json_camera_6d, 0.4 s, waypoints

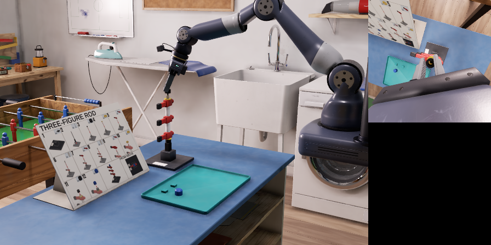R -70 -137 1864, -38 90 23, -4 -26 97, 22. Base. Camera 1407, 0 -97 -26
{"arm": {"position": [-0.070, -0.137, 1.864], "rotation": [-0.925, -0.358, -0.130, -0.036, -0.259, 0.965], "gripper": 0.022}, "base": [0.000, 0.000, 0.000]}

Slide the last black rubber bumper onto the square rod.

{"arm": {"position": [-0.070, -0.123, 1.867], "rotation": [-0.924, -0.359, -0.131, -0.036, -0.259, 0.965], "gripper": 0.020}, "base": [0.000, 0.000, 0.000]}
